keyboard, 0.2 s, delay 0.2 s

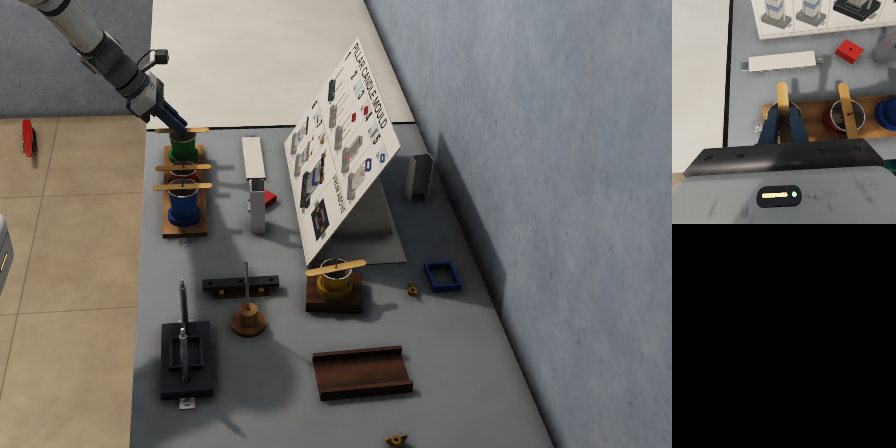R -273 930 1480, 63 77 9, 15 0 -99, 15. Base. Camera 1821, 4 62 78, 100 -6 0

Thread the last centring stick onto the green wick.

> f4 x15
